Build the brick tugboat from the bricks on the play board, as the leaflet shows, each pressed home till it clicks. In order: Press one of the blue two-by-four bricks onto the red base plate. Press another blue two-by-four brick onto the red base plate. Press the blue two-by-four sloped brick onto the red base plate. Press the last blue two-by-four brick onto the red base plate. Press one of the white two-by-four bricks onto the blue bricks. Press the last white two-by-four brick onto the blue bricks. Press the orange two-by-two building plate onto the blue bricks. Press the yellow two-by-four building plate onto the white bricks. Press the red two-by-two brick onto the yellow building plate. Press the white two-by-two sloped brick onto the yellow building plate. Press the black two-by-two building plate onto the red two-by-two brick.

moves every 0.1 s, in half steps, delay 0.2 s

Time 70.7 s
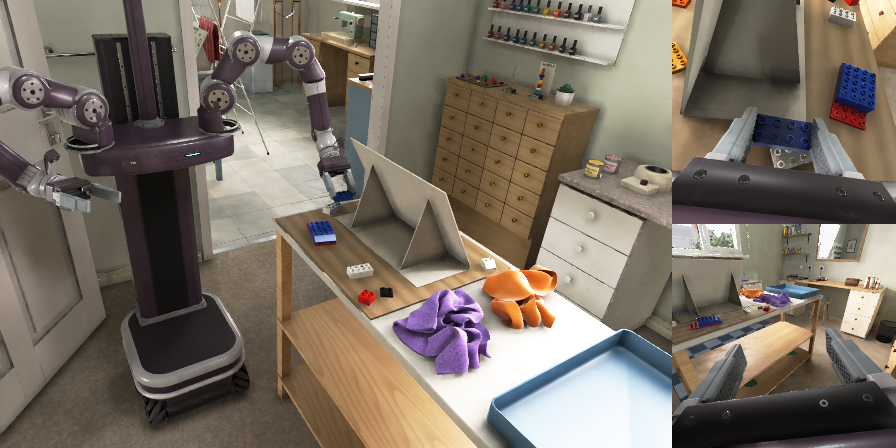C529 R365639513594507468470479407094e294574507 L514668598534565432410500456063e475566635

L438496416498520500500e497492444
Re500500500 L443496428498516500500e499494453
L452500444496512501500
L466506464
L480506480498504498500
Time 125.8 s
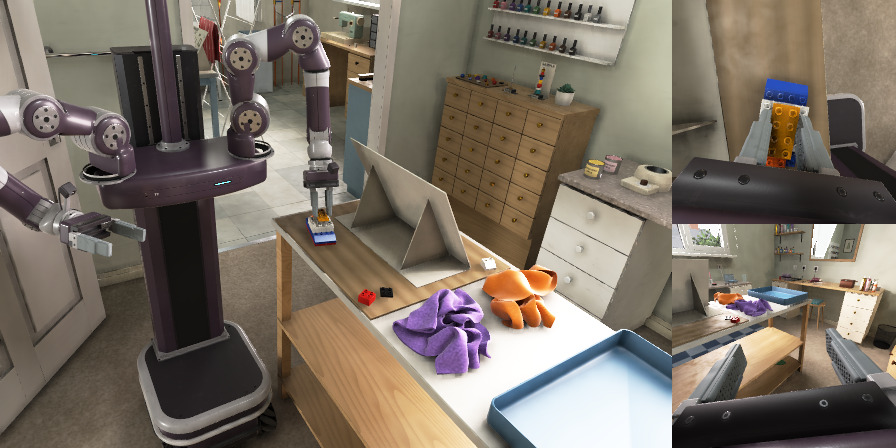C529 R396639468594507467469479407094e325574462 L499667561509594467404500473031e480545579

L500510498
L500512498e507508496
L500510498
L502508500
hold
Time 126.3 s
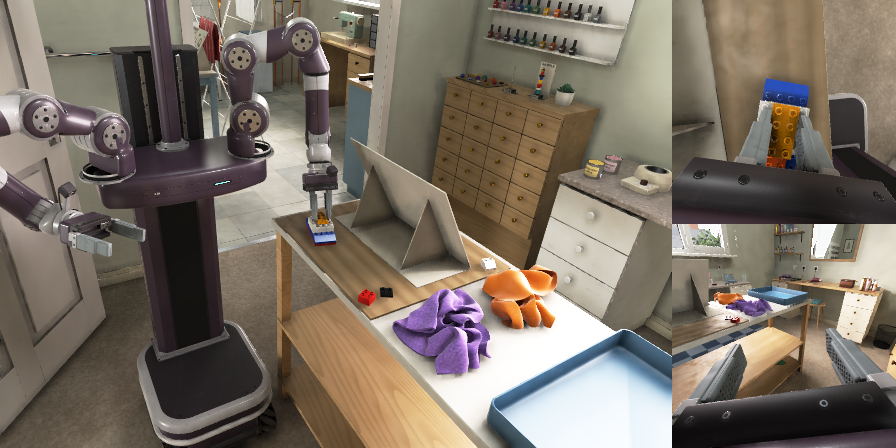C529 R396639468594507467469479407094e325574462 L499669561510594467404501473031e480547578

L502502502
L501502504
L499502504
hold
L498500500
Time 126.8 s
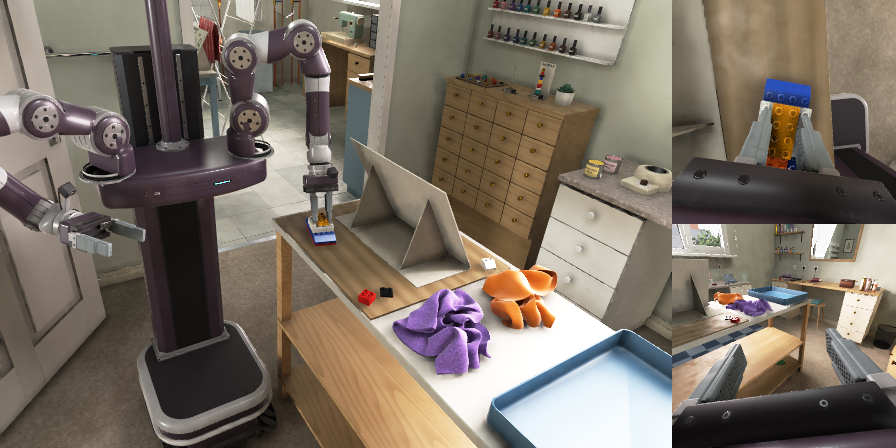C529 R396639468594507467469479407094e325574462 L500670561510594467404501473031e481548579

L498500498
hold
L500504500
L500508500
L500514500502500500500
L500518500
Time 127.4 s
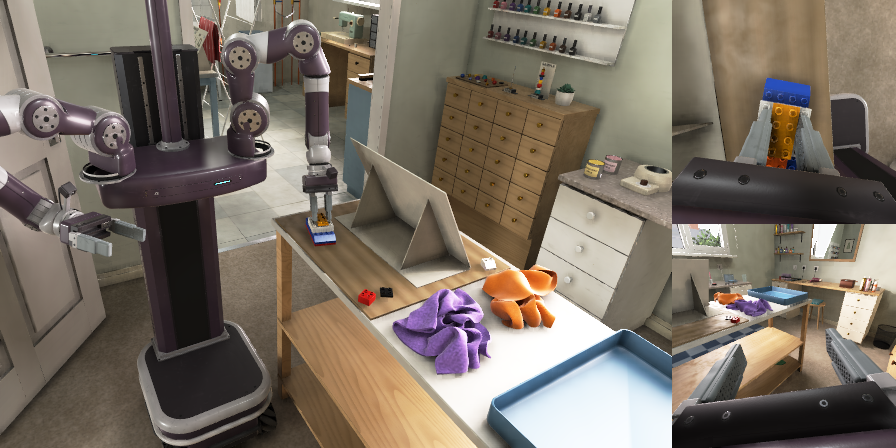C529 R396639468594507467469479407094e325574462 L499670561511594467404501473031e481548579

L500518500
L500518500
hold
hold
L500510500
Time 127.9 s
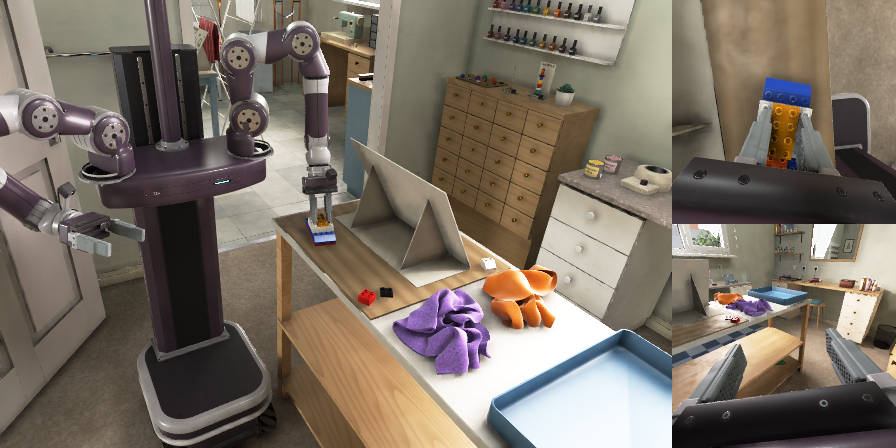C529 R396639468594507467469479407094e325574462 L499671561511594468404502473031e481549578

L500502500500500500500
L500500500
L500500500500500500510
L500500500500500500508
hold
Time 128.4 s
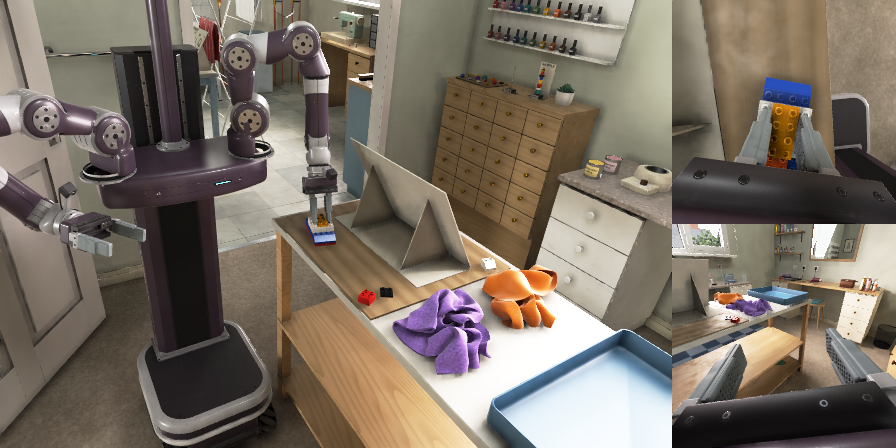C529 R396639468594507467469479407094e325574462 L499671561511594468404502473033e481549578

hold
hold
L502494500
L502486500
L502482500498500502500
L502484498
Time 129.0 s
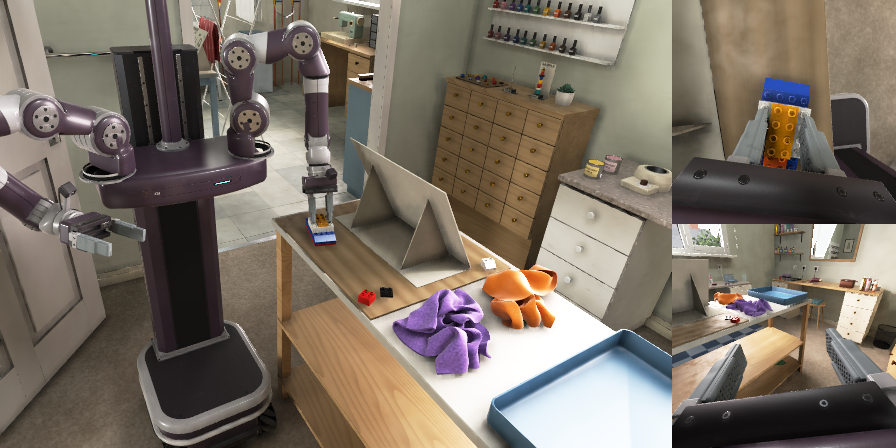C529 R396639468594507467469479407094e325574462 L499670561511594468404502473039e481549578

hold
hold
L500500502500500502500
L500500502500500502474
hold
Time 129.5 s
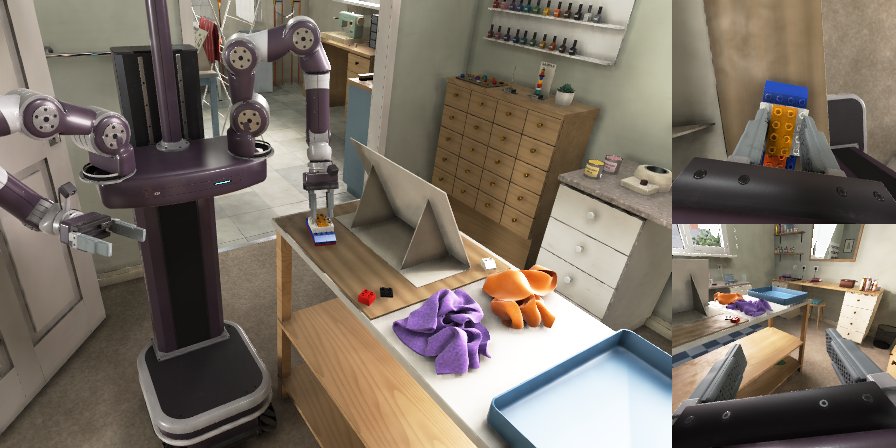C529 R396639468594507467469479407094e325574462 L499668560510594467404501473039e481546578

hold
L500498500
L500500500
L500506500
L500512502
L500514502
